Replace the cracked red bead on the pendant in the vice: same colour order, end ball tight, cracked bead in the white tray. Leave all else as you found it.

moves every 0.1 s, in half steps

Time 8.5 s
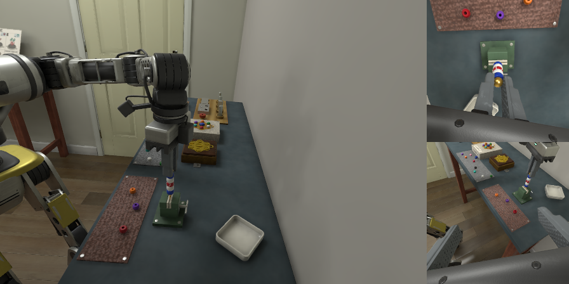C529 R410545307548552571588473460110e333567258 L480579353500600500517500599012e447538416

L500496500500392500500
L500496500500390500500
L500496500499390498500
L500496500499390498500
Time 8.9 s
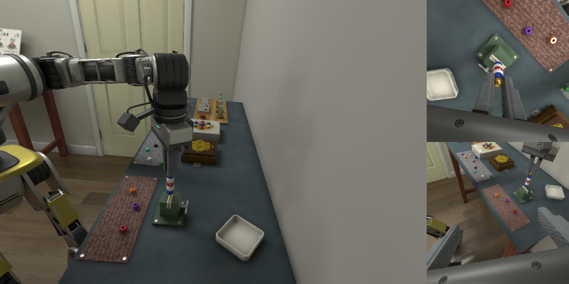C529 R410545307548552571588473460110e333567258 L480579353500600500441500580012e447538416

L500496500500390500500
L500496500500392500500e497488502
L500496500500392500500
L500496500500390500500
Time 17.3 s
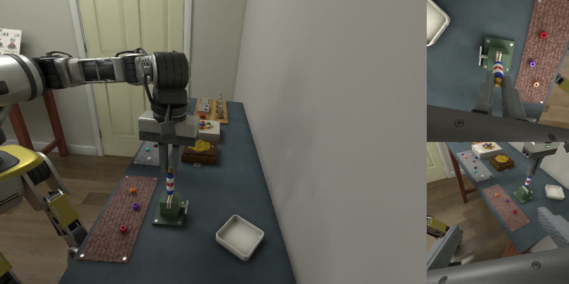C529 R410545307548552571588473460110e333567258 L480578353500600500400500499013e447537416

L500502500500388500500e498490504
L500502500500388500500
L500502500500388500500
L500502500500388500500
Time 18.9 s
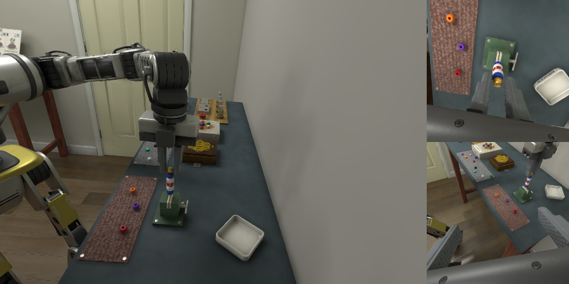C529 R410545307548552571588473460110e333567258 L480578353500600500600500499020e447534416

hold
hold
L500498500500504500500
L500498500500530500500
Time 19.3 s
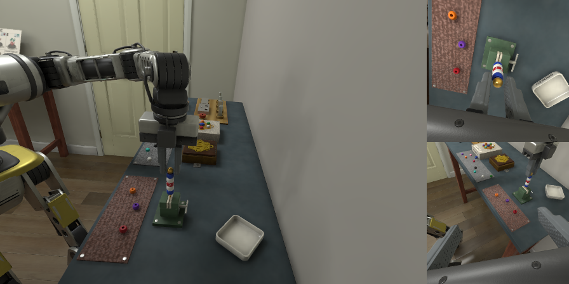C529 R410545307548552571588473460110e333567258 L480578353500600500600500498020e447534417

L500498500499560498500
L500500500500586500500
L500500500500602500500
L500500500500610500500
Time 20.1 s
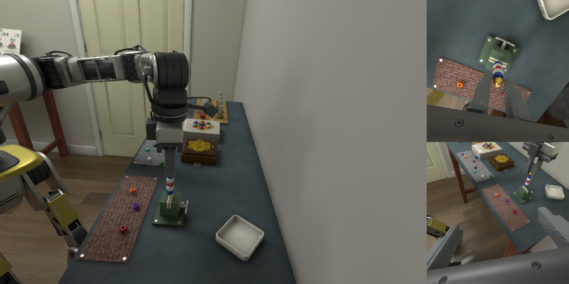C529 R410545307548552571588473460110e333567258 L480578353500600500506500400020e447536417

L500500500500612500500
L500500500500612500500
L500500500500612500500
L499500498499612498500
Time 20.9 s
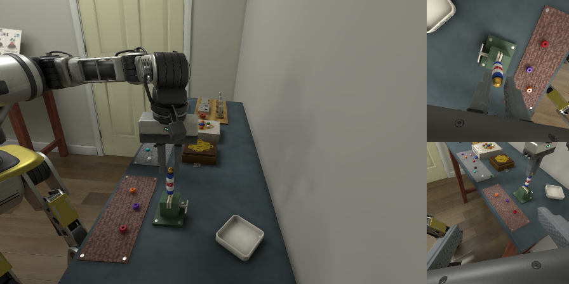C529 R410545307548552571588473460110e333567258 L479578353500600500400500502020e447537417

L500500500502612499500
L500500500502612499500
L500500500500612500500
L500500500500612500500
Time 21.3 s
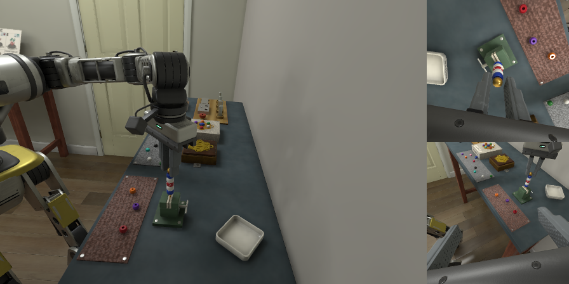C529 R410545307548552571588473460110e333567258 L479578353500600500434500575020e447537417

L500500500500612500500
L500500500501612502500
L501500502500612500500
L500500500500612500500
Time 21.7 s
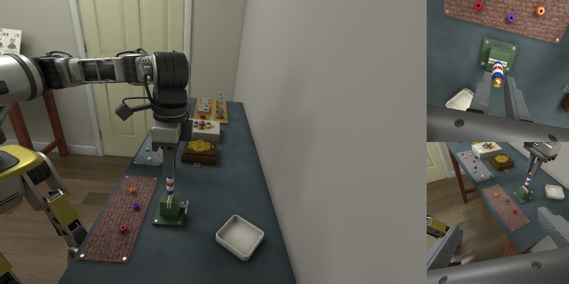C529 R410545307548552571588473460110e333567258 L480578353500600500511500599020e447538416

L500500500500608500500
L502500499500594500500
L502500499500576500500
L499500498500546500500
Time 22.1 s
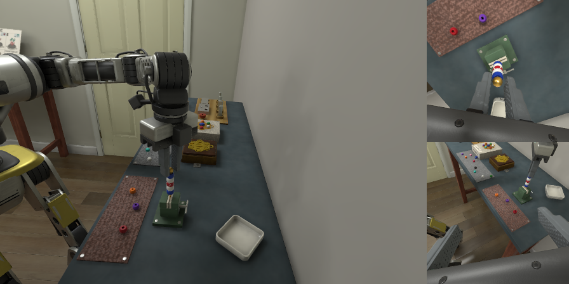C529 R410545307548552571588473460110e333567258 L480578353500600500567500574020e447538416

hold
hold
L501500502500500500490
hold
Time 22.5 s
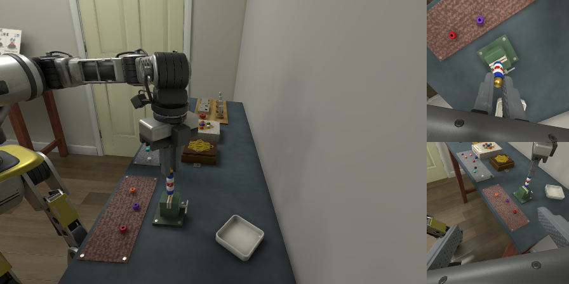C529 R410545307548552571588473460110e333567258 L480578353500600500570500571013e447538416

L500500500
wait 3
L500500500500470500500
L500500500500436500500
L500500500500412500500
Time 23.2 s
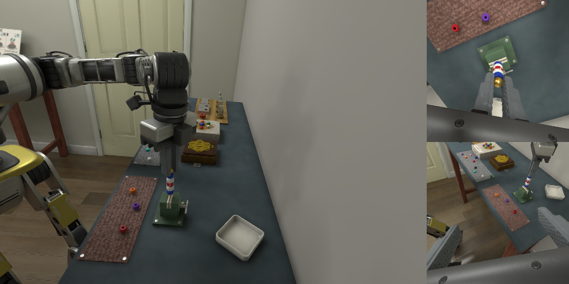C529 R410545307548552571588473460110e333567258 L480578353500600500552500585013e447538416

L500500500500398500500
L500500500500390500500
L500500500500388500500
L500500500500388500500
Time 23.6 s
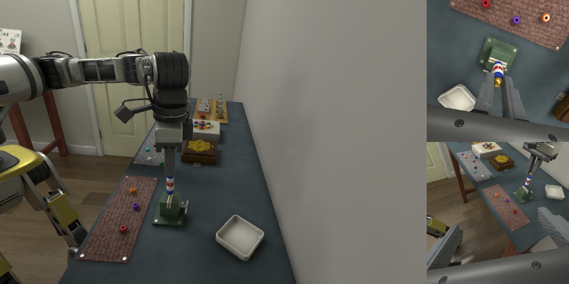C529 R410545307548552571588473460110e333567258 L480578353500600500487500599013e447538416

L500500500500388500500
L500500500500388500500
L500500500500388500500
L500500500500388500500
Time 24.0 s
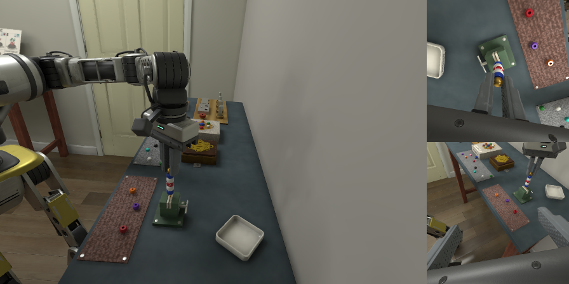C529 R410545307548552571588473460110e333567258 L480578353500600500418500557013e447538416

L500500500500388500500
L500500500500388500500
L500500500500388500500
L500500500500388500500
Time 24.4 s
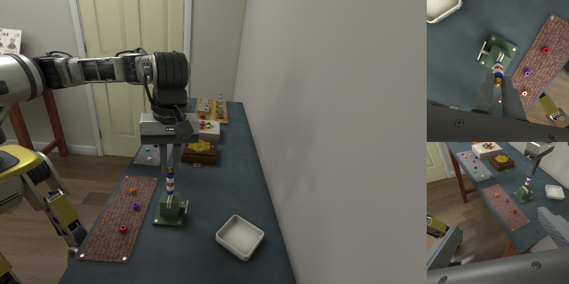C529 R410545307548552571588473460110e333567258 L480578353500600500405500468013e447537416

L500500500500388500500e498490501
L500500500500388500500
L500500500500388500500
L500500500500388500500
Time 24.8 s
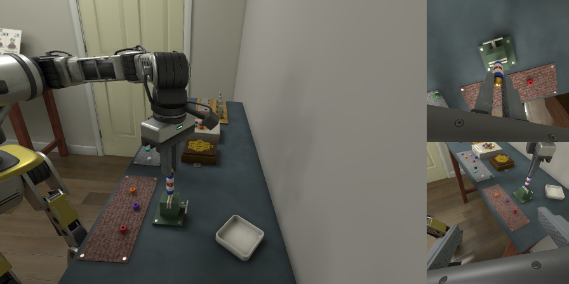C529 R410545307548552571588473460110e333567258 L480578353500600500459500409013e447536416

L500500500500388500500
L500500500500388500500
L500500500500388500500
L500500500500388500500
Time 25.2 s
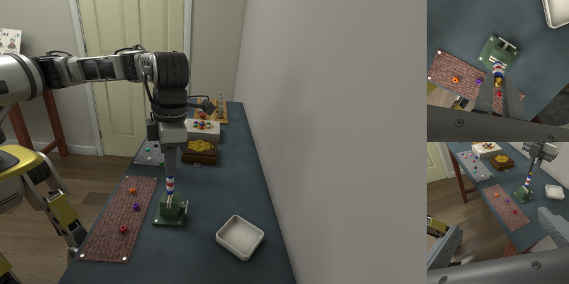C529 R410545307548552571588473460110e333567258 L480578353500600500540500408013e447535416

L500500500500388500500
L500500500500388500500
L500500500500390500500
L500500500500404500500
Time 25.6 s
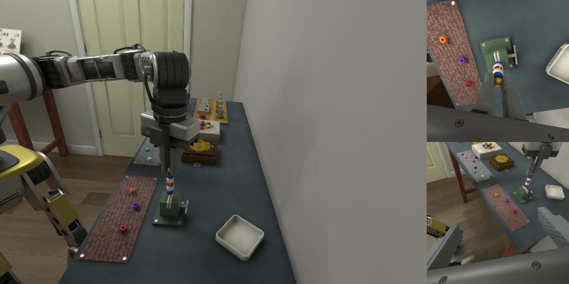C529 R410545307548552571588473460110e333567258 L480578353500600500594500467013e447535416

L500500500500424500510
L500500500500456500507
hold
hold
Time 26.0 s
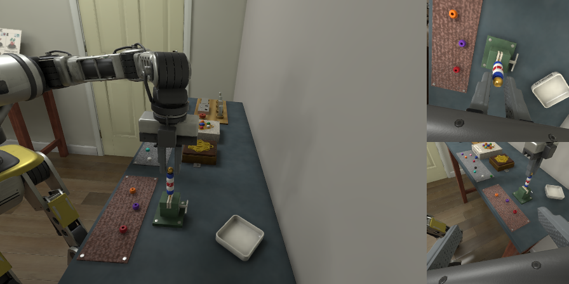C529 R410545307548552571588473460110e333567258 L480578353500600500600500502020e447534416

L500500500500506500500
L500500500500530500500
L500500500500560500500
L500500500500586500500
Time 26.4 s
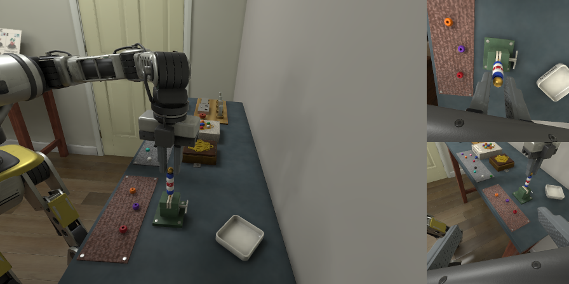C529 R410545307548552571588473460110e333567258 L480578353500600500598500480020e447535416

L500500500500602500500
L500500500500610500500
L500500500500612500500
L500500500500612500500
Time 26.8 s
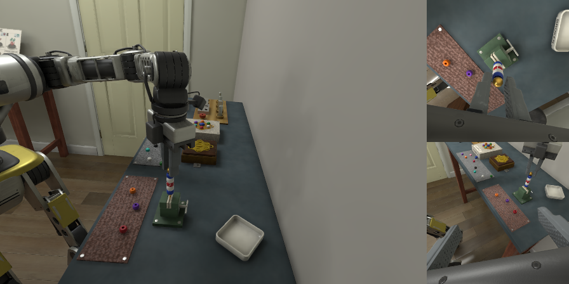C529 R410545307548552571588473460110e333567258 L480578353500600500563500423020e447535416

L500500500499612498500
L500500500499612498500
L500500500500612500500
L500500500500612500500
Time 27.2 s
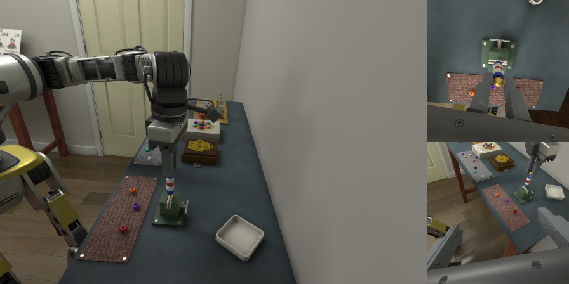C529 R410545307548552571588473460110e333567258 L480578353500600500486500401020e447536417

L499500498500610500500
L500500500500610500500
L500500500500612500500
L500500500500612500500
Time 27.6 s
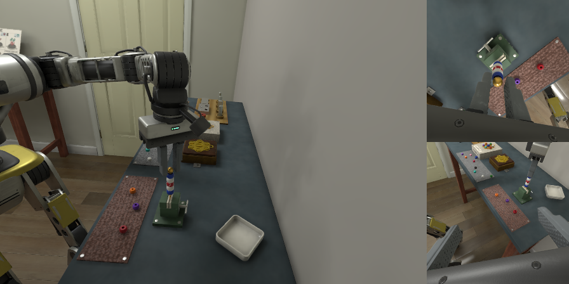C529 R410545307548552571588473460110e333567258 L480578353500600500412500452020e447537416

L500500500500612500500
L500500500500612500500
L500500500500612500500
L500500500500612500500
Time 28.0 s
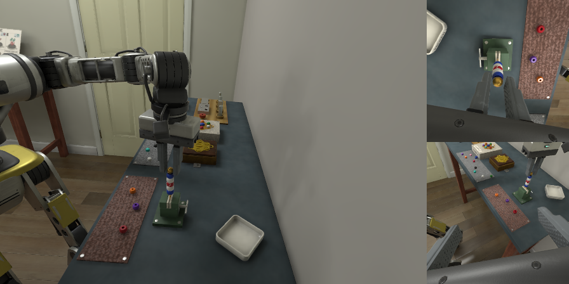C529 R410545307548552571588473460110e333567258 L480578353500600500405500532020e447537416

L500500500500612500500
L500500500500612500500
L500500500500612500500
L500502500500612500500
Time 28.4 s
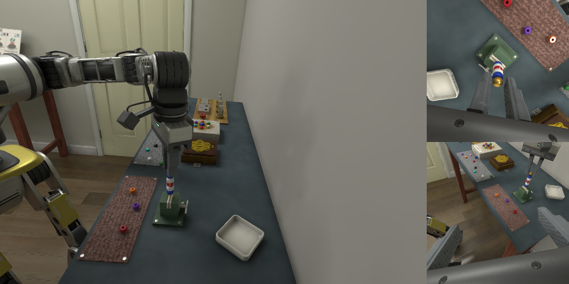C529 R410545307548552571588473460110e333567258 L480578353500600500450500587020e447537416

L500500500500612500500
L500500500500612500500
L500500500500608500500
L500500500500594500500
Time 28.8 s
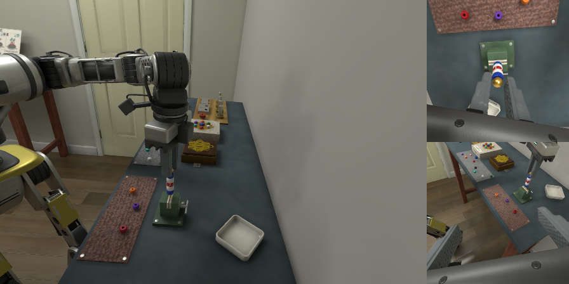C529 R410545307548552571588473460110e333567258 L480578353500600500530500595020e447538416

L500500500500576500500
L500500500500544500500
L500500500500516500500
hold
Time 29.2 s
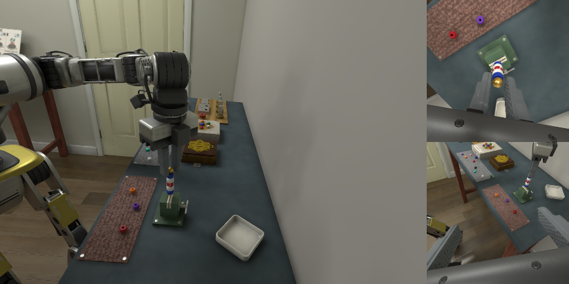C529 R410545307548552571588473460110e333567258 L480578353500600500569500572020e447538416

L500500500500500500490
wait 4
L500500500500500500497
L500500500500500500497
L500500500500500500506
hold
hold
hold
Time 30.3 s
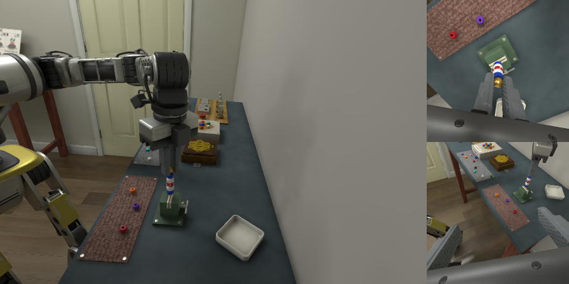C529 R410545307548552571588473460110e333567258 L480578353500600500569500572013e447538416

L500500500500472500500
L500500500500442500500
L500500500500418500500
L500500500500404500500
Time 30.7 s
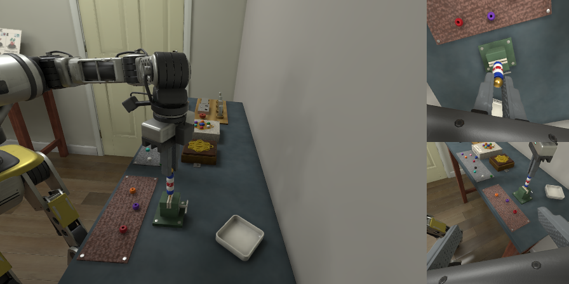C529 R410545307548552571588473460110e333567258 L480578353500600500539500592013e447538416

L500500500500398500500
L500500500500396500500
L500500500500396500500
L500500500500396500500
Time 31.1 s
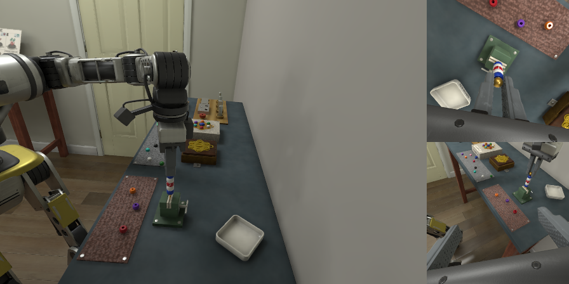C529 R410545307548552571588473460110e333567258 L480578353500600500464500593013e447538416

L500500500500396500500
L500500500500396500500
L500500500500396500500
L500500500500398500500
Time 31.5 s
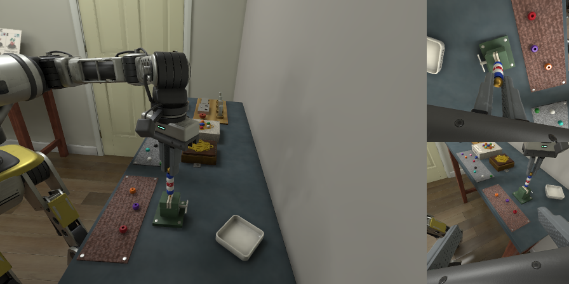C529 R410545307548552571588473460110e333567258 L480578353500600500409500542013e447538416

L500500500500398500500
L500500500500396500500
L500500500500396500500
L500500500500396500500
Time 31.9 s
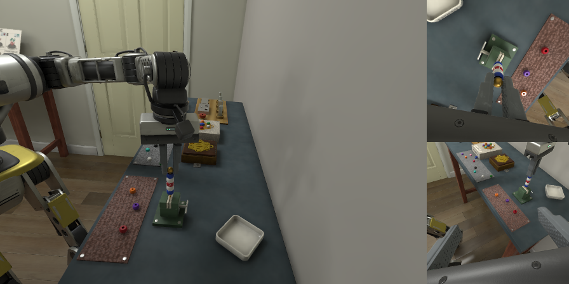C529 R410545307548552571588473460110e333567258 L480578353500600500405500468013e447537416

L500500500500396500500e499490498
L500500500500396500500
L500500500500396500500
L500500500500398500500
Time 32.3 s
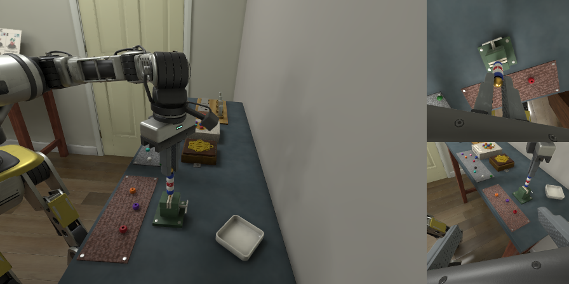C529 R410545307548552571588473460110e333567258 L480578353500600500454500411013e447536416

L500500500500412500500
L500498500500430500500
L500496500500460500500
L500496500500486500500
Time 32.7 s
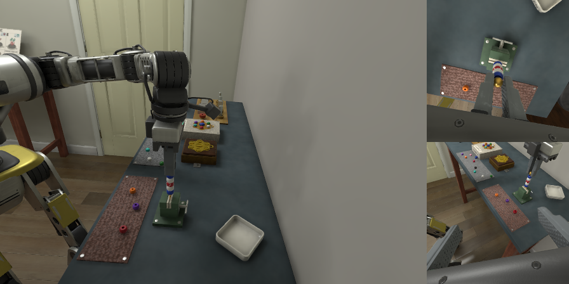C529 R410545307548552571588473460110e333567258 L480578353500600500502500400013e447535416

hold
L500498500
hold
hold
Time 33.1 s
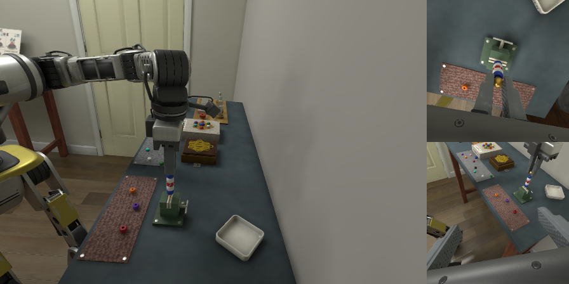C529 R410545307548552571588473460110e333567258 L480577353500600500504500400013e447535416

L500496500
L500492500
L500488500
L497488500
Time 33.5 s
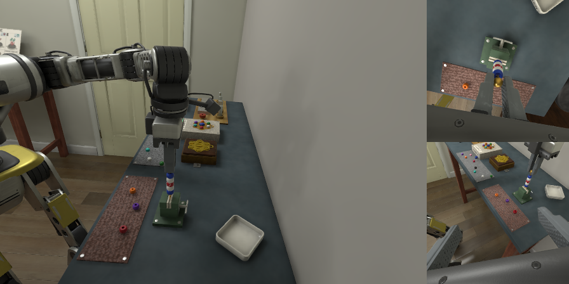C529 R410545307548552571588473460110e333567258 L480575353500600500504500400013e446534416

L490492500500502500500
L480498500500508500500
L461504502500516500500
L444514503500522500500
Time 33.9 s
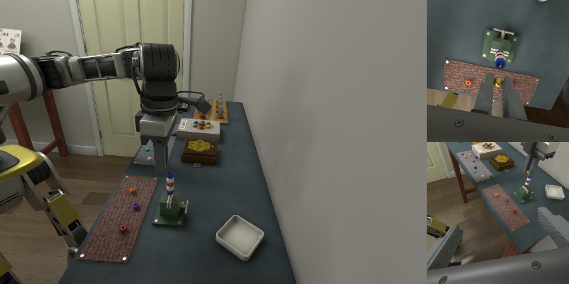C529 R410545307548552571588473460110e333567258 L473576353500600500496500400013e447534418

L430532504500526500500
L421548503498528501500
L421560503500526503500
L426568502501524502500
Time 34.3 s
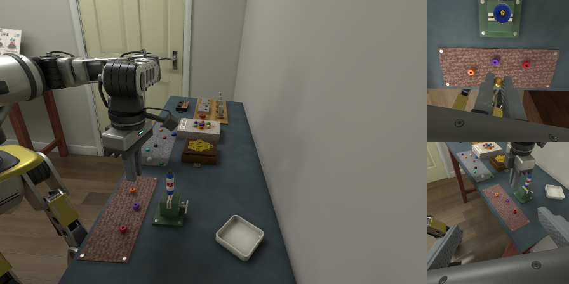C529 R410545307548552571588473460110e333567258 L459584354500600500479500402013e449539425

L430574501500524500500
L438574502500526500500
L454572503500524500500
L473564501500520500500
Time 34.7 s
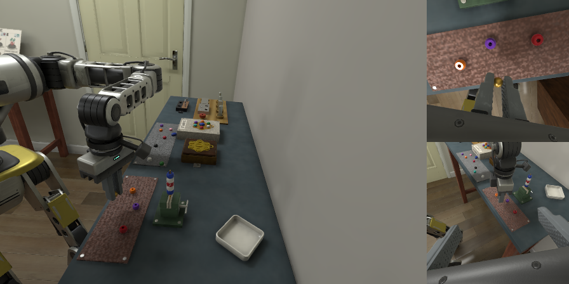C529 R410545307548552571588473460110e333567258 L445602355501600500460500409013e450546427

L487548500500514500500
L496530501501510502500
L500514500
hold
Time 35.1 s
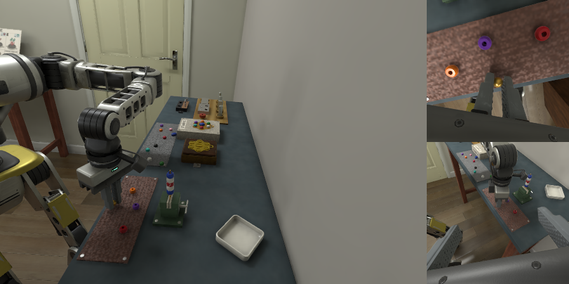C529 R410545307548552571588473460110e333567258 L444608355500600500454500411013e450550426

hold
L500498500
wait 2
L500506500
L500512500
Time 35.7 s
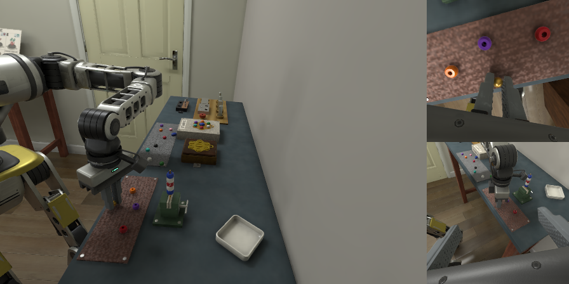C529 R410545307548552571588473460110e333567258 L444608355500600500454500411013e450550426

L500514500
L500510500499500498512
L500506500
hold
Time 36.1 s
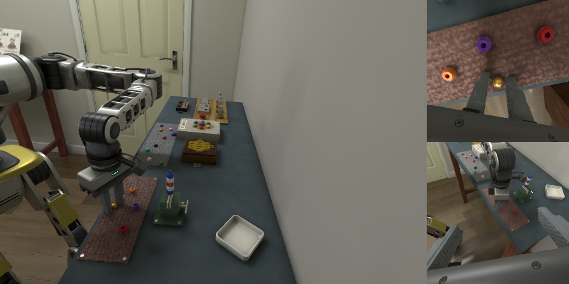C529 R410545307548552571588473460110e333567258 L444610355501600500454500411025e450551427

hold
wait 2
L500488500500500500504
L503472500499500498500
L518454501491504489500
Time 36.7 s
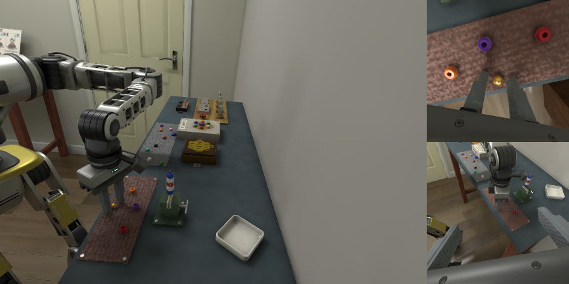C529 R410545307548552571588473460110e333567258 L445607355501600500454500411029e450550427

L536444505486508478500
L555438508483510472500
L569436510481510469500
L574436511480510468500
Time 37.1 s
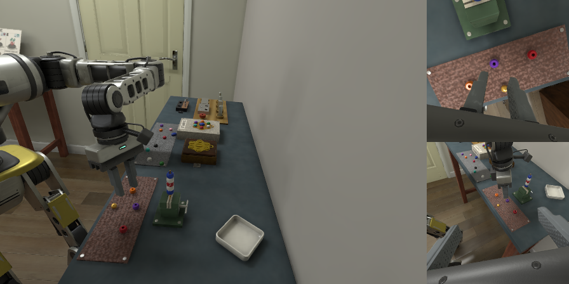C529 R410545307548552571588473460110e333567258 L453596356517598489449499414029e450544435

L574438511480510468500
L575442508481510469500e493482549
L572450502481510469500e492486542
L564474488483508475500
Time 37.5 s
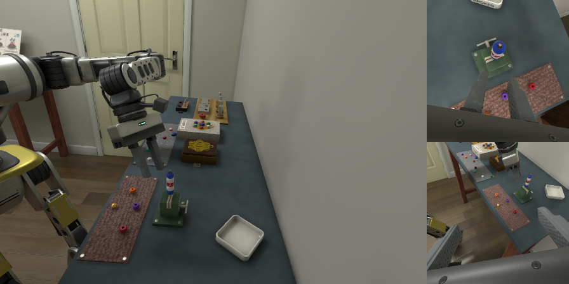C529 R410545307548552571588473460110e333567258 L471582358540587471442500419029e448540445

L553498474487506480500
L539510472
L525510480498500497500
L513506490
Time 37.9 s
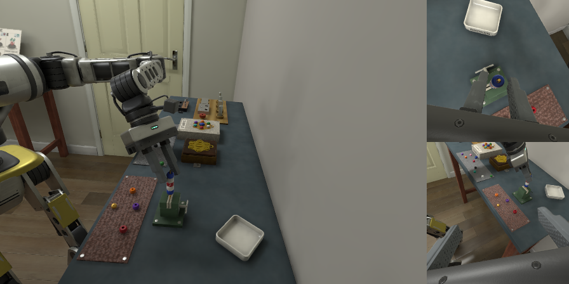C529 R410545307548552571588473460110e333567258 L480583353546581465439500420029e449542444

hold
hold
L500500500
L500500500500500500484
hold
